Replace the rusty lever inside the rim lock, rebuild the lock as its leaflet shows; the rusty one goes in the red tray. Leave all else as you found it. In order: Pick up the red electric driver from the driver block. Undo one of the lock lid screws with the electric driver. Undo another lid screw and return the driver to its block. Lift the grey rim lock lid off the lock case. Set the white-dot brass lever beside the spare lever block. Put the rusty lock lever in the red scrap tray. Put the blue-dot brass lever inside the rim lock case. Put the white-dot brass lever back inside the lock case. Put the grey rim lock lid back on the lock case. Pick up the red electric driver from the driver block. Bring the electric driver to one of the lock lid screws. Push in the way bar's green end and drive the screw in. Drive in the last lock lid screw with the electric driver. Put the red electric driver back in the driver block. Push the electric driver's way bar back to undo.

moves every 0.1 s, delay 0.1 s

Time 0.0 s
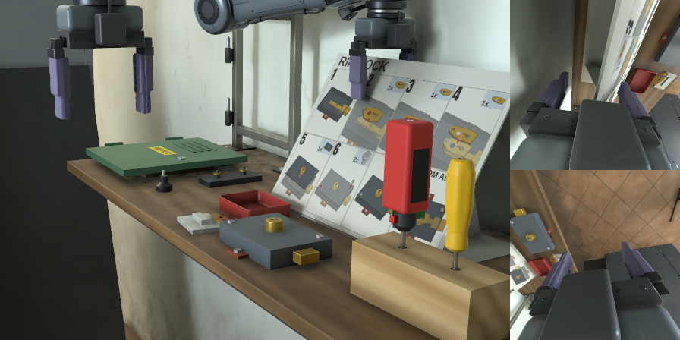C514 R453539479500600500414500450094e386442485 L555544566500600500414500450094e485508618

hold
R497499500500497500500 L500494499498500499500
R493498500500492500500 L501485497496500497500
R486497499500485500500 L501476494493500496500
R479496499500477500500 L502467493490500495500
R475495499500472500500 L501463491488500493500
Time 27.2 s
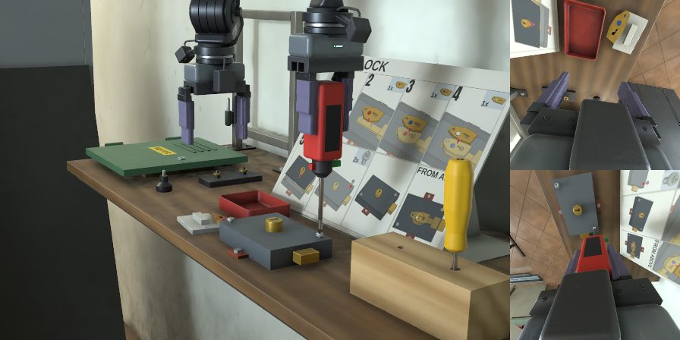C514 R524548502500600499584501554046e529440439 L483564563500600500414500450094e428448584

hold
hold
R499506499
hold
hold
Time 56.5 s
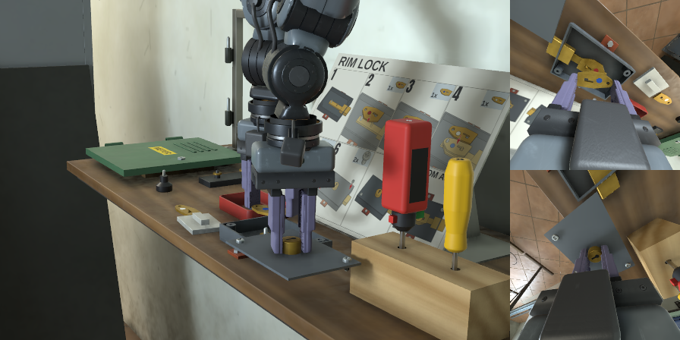C514 R512579467500600500599500513025e532458416 L508581511501600502427499569064e463462542

L502512499498520501500e498510492
L500509500499512501500e498508495
L501504500500506500500e499505497
hold
hold
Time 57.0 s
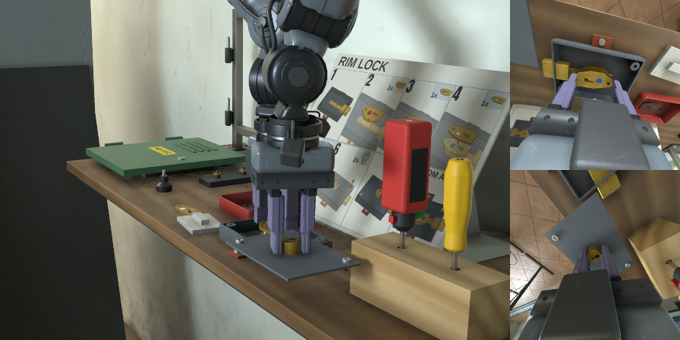C514 R512579466500600500599500513025e532458416 L509586510500600500449500586064e463466539

hold
L500500500
L500501500
L500503501500501500500
L500504500
L501503500
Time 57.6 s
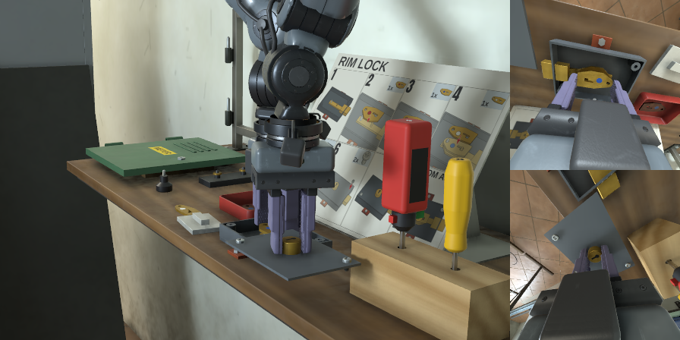C514 R512579467500600500599500513025e532458416 L509587510500600500450500586064e462466538

L500504500
L500504500
L500504500
L500504501500500500510
L500502500500500500507
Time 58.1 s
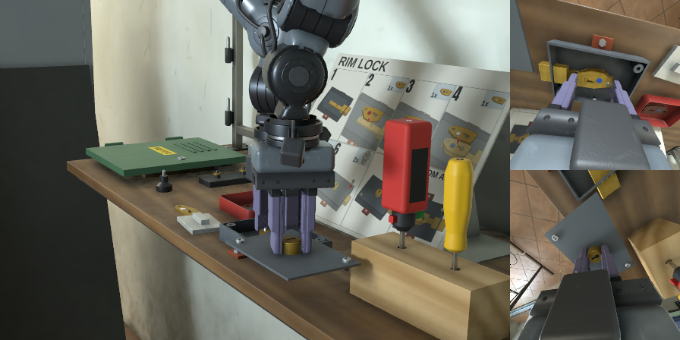C514 R512579466500600500599500513025e532458416 L509590511500600500450500586064e462468537

hold
hold
hold
hold
hold
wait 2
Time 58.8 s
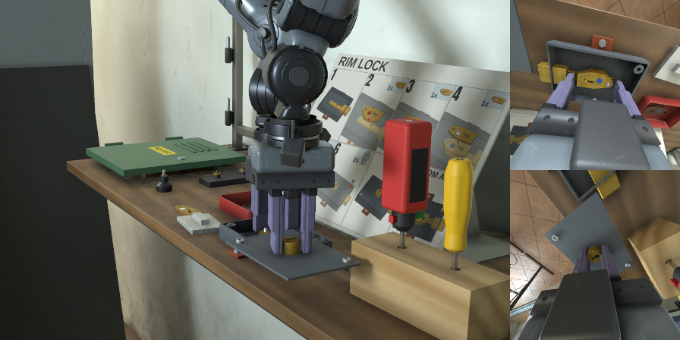C514 R512579467500600500599500513025e532458416 L509590510500600500450500586074e462468536

hold
hold
hold
L500493501
L499487502500499500470
L491487512500496500500
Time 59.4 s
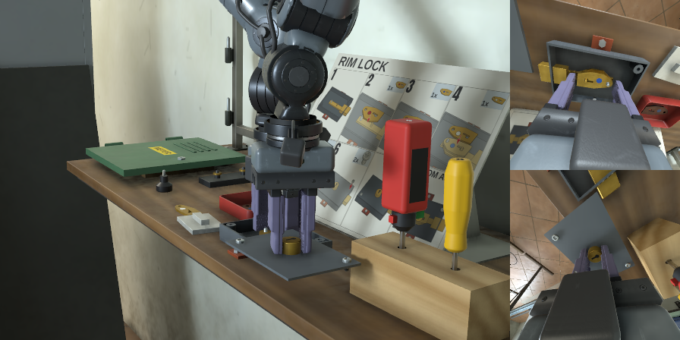C514 R512579466500600500599500513025e532458416 L509587510500600500450500586064e462466539

L483490521500491500500
L480494526500481500500
L481497524499472500500
L479498525500468500500
L476498528500467501500
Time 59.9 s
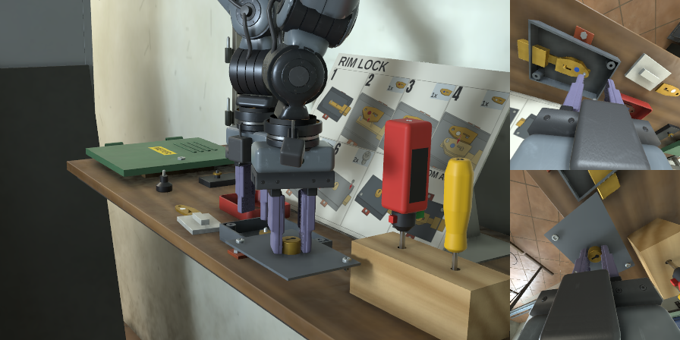C514 R512579466500600500599500513025e532458416 L499583522501600500423500564041e452465557

L473499532500467500500e471500531
L472500535500468500500
L472500534499468500500
L474500532499467500500
L476501529500468500500
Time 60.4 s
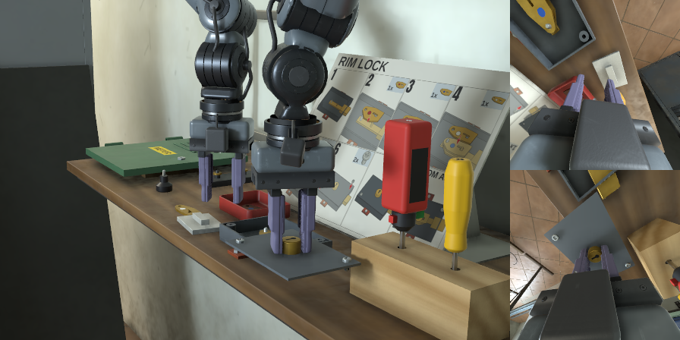C514 R512579467500600500599500513025e532458416 L484583540500600500400500506041e434466573

L479503526500469500500
L479506525500473500500
L480508525500478500500
L486511518500484500500
L493512510500489500500e496504500
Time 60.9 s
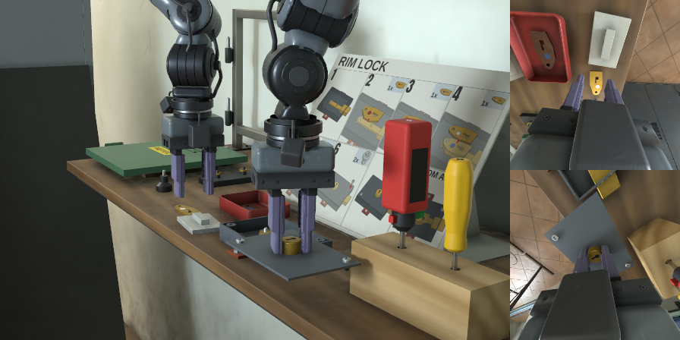C514 R512579467500600500599500513025e531458416 L473586555500600500410500456041e421468579

L498507503500494500500
hold
hold
hold
L500504500
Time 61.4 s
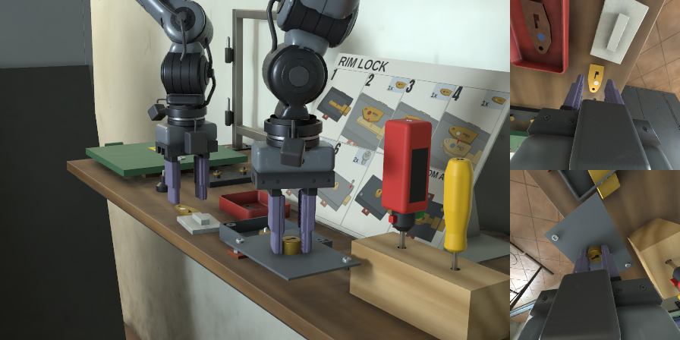C514 R512579467500600500599500513025e532458416 L471588556500600500414500449041e421468578

L500508500
L500510499
L500509500
L499507501
L500504500
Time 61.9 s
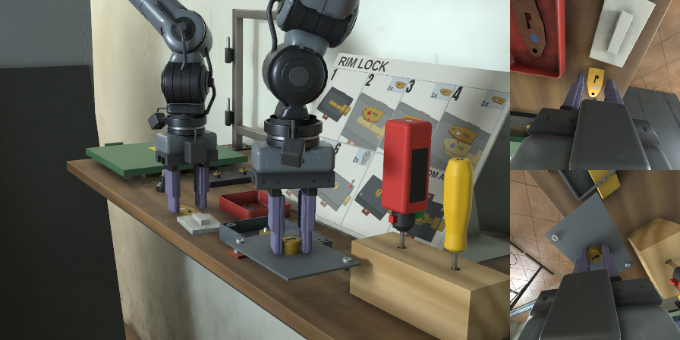C514 R512579467500600500599500513025e532458416 L471593556500600500414500449041e422471576

hold
hold
L500500500500500500460
hold
hold
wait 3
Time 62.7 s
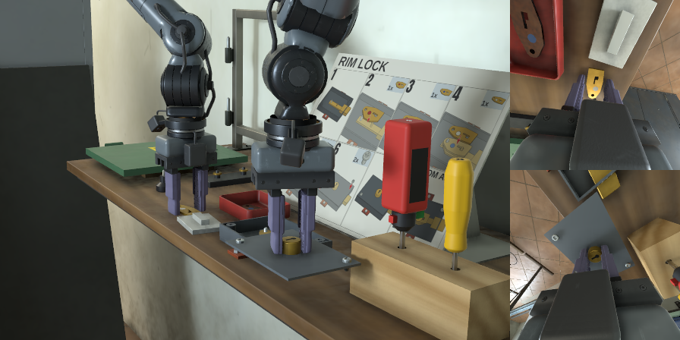C514 R512579467500600500599500513025e532458416 L471593556500600500414500449028e422471576

hold
hold
L501496500
L501490500
L505481495
L511475487
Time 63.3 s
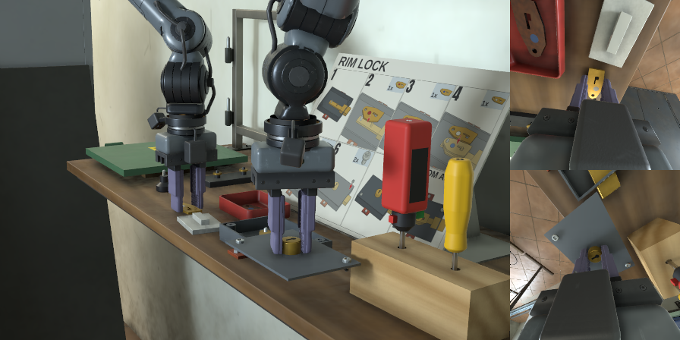C514 R512579467500600500599500513025e532458416 L472590556500600500414500449028e421469578

L522478472
L533484459
L538492452e540507473
L539499452e542508466
L538503452e540510460
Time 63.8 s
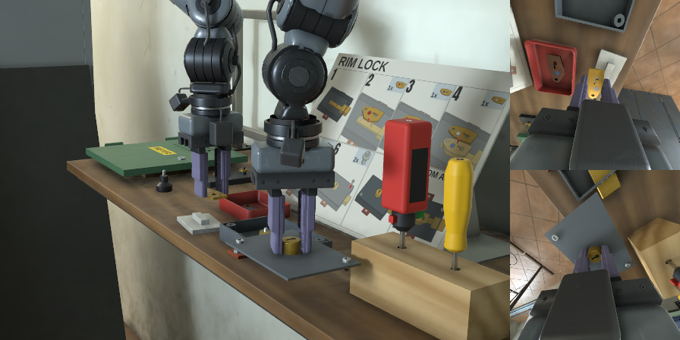C514 R512579466500600500599500513025e532458416 L487582536500600500414500449028e437471567

L538504451
L536505454
L532506460
L523507472
L514506483
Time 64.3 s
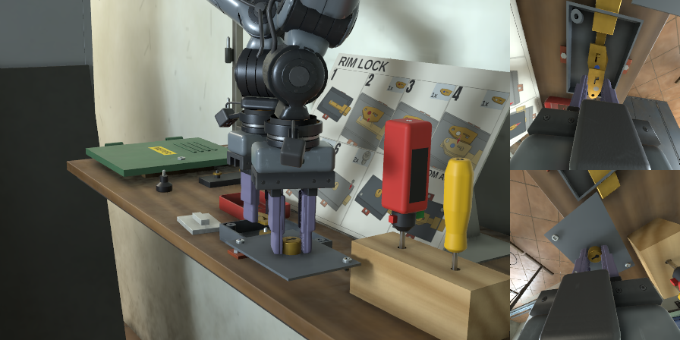C514 R512579466500600500599500513025e531458416 L506585512500600500414500449028e454475543

L506504493
L502501498
hold
hold
hold
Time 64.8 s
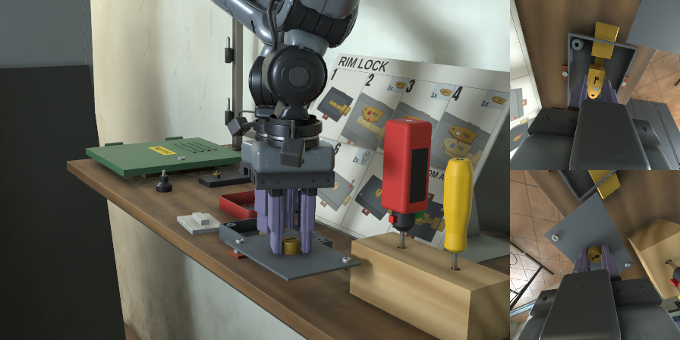C514 R512579467500600500599500513025e532458416 L509586509500600500414500449028e455476540

L500501500
L500503501
L500504500
L500504500
L500504500
L501503500500500500511
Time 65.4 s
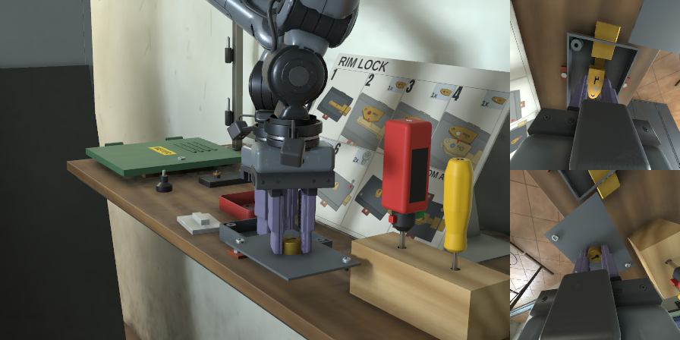C514 R512579467500600500599500513025e531458416 L508588509500600500414500449028e455477539

L501502500
hold
hold
hold
hold
L500495500
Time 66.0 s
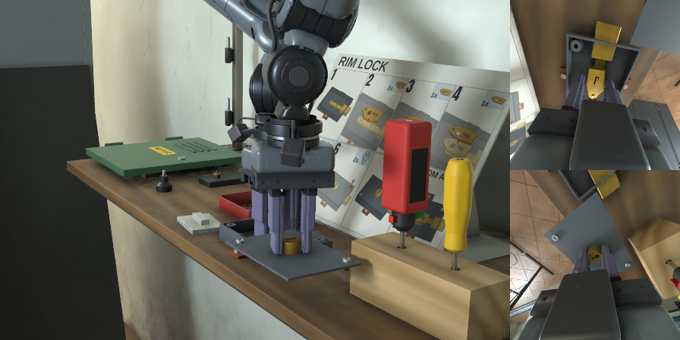C514 R512579467500600500599500513025e531458416 L509589509500600500414500449039e455477538

R500498501 L499489501
R495499507 L494480506497499498500
R490499514 L486473510493498496540
R483499525 L480471516487497491540e460490564
R481499533 L478469516482495486540
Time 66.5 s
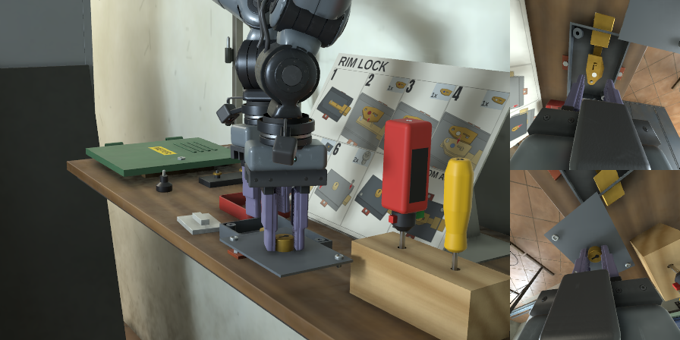C514 R508579472500600500599500513025e530460421 L504577513508599489415501447039e445473558

R483500538 L474468518478494484540
R488500540e485505534 L472466518475493482540
R497500541e484502535 L470463521474493480534
R504499543e482503535 L467459524475493480500
R509500543e480503532 L467459526476493481500
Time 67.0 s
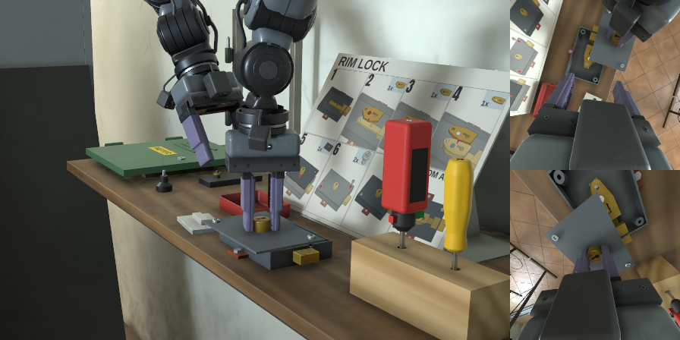C514 R503580495500600500599500513025e521463440 L487558524542577453424502435080e399466585

R512502541e477504533 L469461525478494482500
R511505531e478504526 L475469520483495485500
R507506519e483505517 L482479514488497490500
R504505507e491504508 L491488506493499494500
Re498501502
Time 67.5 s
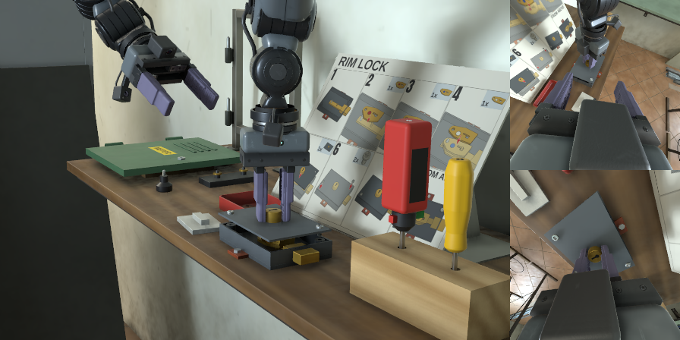C514 R507583509500600500599500513025e510466452 L475543533561551439429500429080e377456588

hold
hold
R500500501 L500500501
R500501500
R500501500
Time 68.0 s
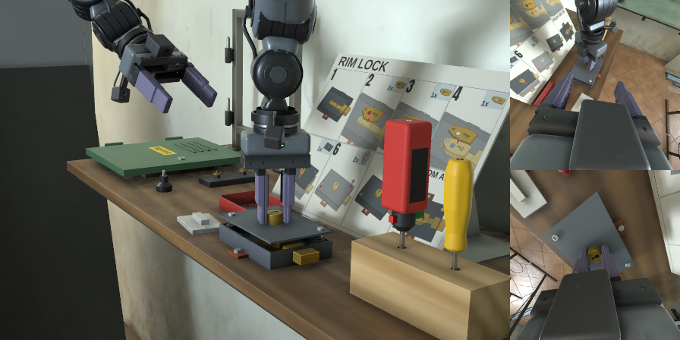C514 R508583509500600500599500513025e510466452 L475543533561550439429500429080e377456588

R501501500
R500501500
L500500500
R500500500
hold
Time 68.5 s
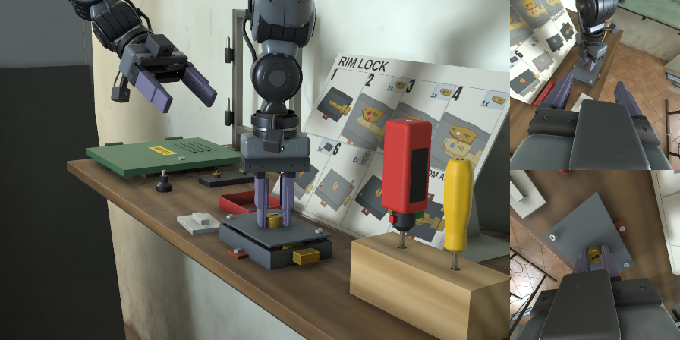C514 R508584509500600500599500513025e509467452 L475543533561550439429500429080e377456588

hold
hold
hold
hold
hold
R500497500
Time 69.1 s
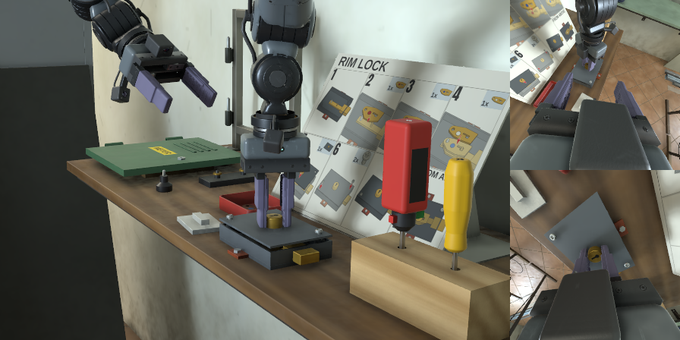C514 R508584509500600500599500513025e509467453 L475543533561550439429500429080e377456588

R500495500
R501495500
R501496501
R500497501
hold
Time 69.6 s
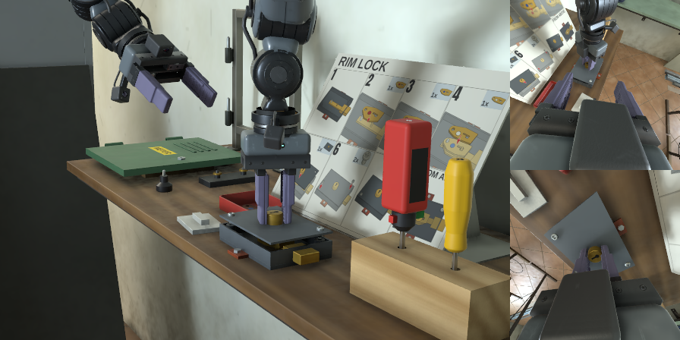C514 R508583509500600500599500513025e510466452 L476543533561550439429500429080e377456588

hold
hold
R501499499500499500500
R502500499
R501501499
R500501500
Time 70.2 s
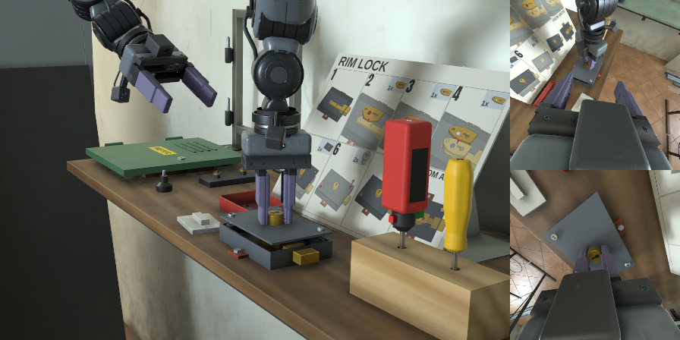C514 R508583509500600500599500514025e510466452 L476543533561550439429500429080e377456588

R500501500
R500501500
hold
hold
hold
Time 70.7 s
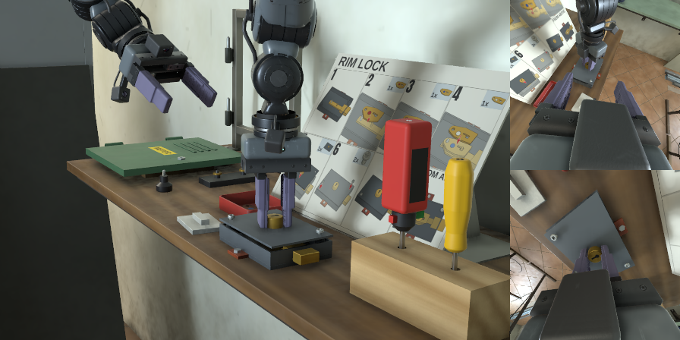C514 R508584509500600500599500514025e510467452 L475543533561550439429500429080e377456588

hold
hold
R501497501
R501496501
R500495500
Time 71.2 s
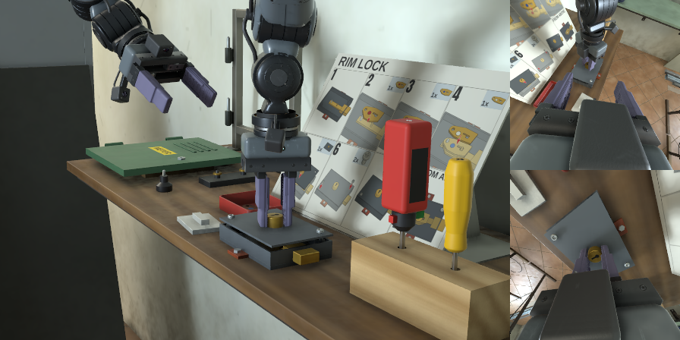C514 R508584509500600500599500514025e510466452 L475543533561550439429500429080e377456588

R500496500
R501497500
hold
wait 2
R500499501
R500500501
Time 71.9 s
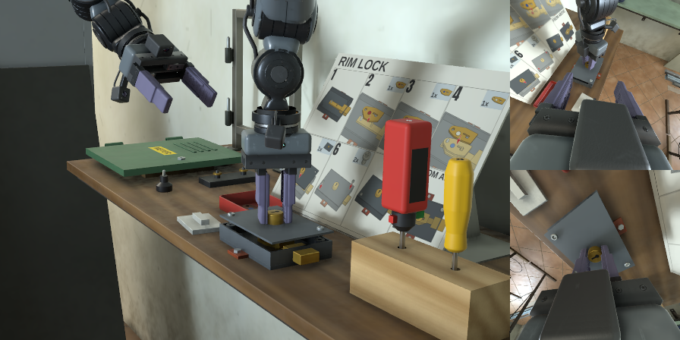C514 R508583509500600500599500514025e511466452 L475543533561550439429500429080e377456588

R500501501
R501501500
R501501500
R500501500
hold
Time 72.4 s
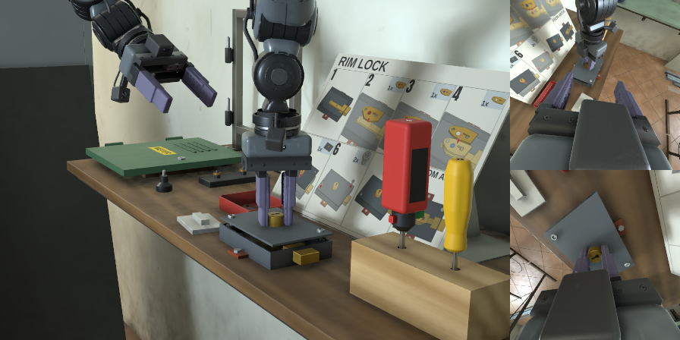C514 R508584509500600500599500514025e510467452 L476543533561550439429500429080e377456588

hold
hold
hold
hold
R501498500
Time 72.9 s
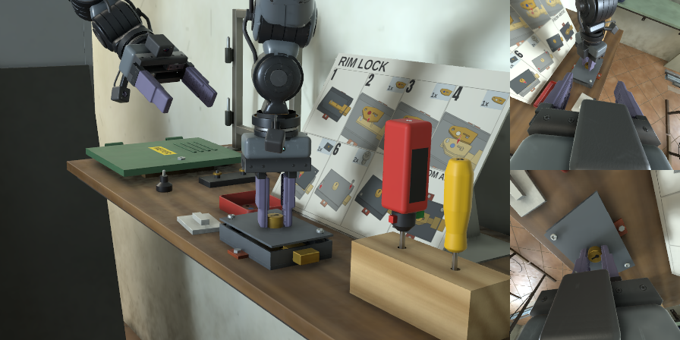C514 R508584509500600500599500514025e510467452 L475543533561550439429500429080e377456588

R501496500
R500495500
R500495501
hold
hold
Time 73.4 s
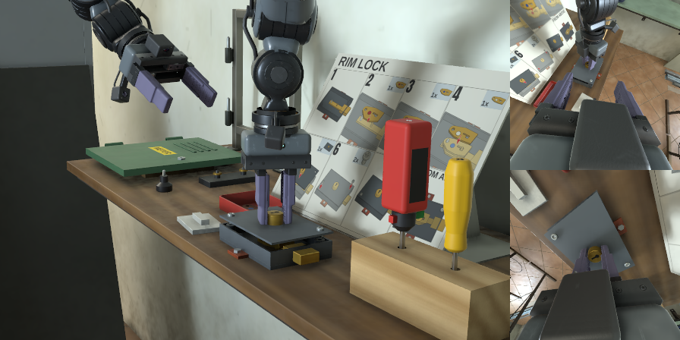C514 R508583509500600500599500514025e511466452 L475543533561550439429500429080e377456588

hold
R500500500
R500501500
R500501500
R500501500
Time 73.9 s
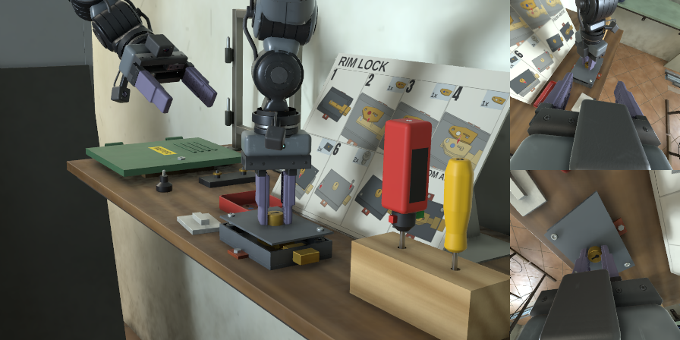C514 R508583509500600500599500514025e510466452 L475543533561550439429500429080e377456588

R501501500
R500501500
R500500500
hold
hold
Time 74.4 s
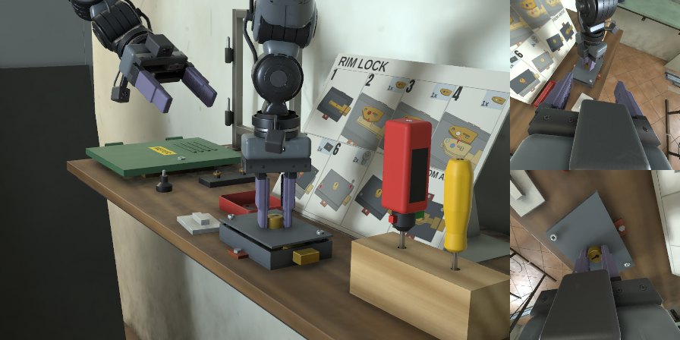C514 R508584509500600500599500514025e510467452 L475543533561550439429500429080e377456588

hold
hold
hold
R500497500
R500496500
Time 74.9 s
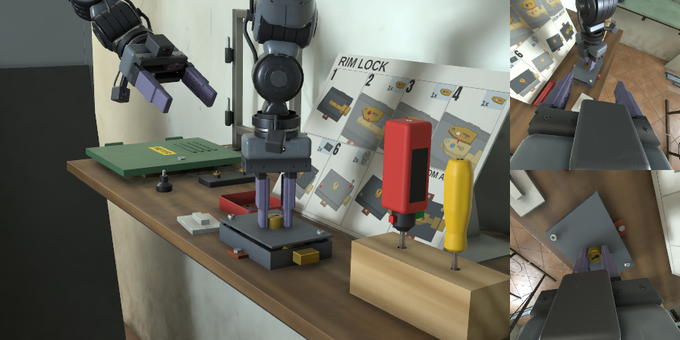C514 R508584509500600500599500514025e510467452 L475543533561550439429500429080e377456588

R501495500
R501496501
R500497501
hold
hold
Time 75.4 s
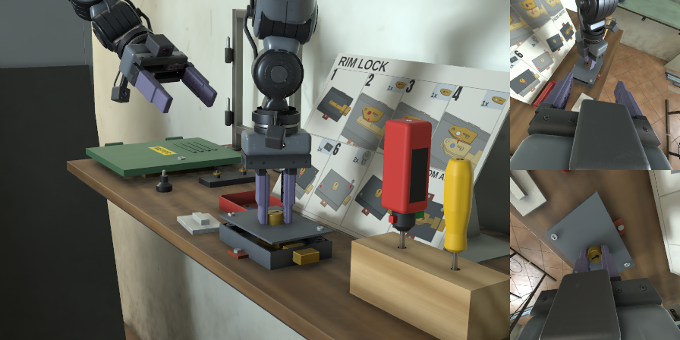C514 R508583509500600500599500514025e511466452 L475543533561550439429500429080e377456588

hold
R501499500
R501500500
R501501500
R500501500
R500501500
R500501500
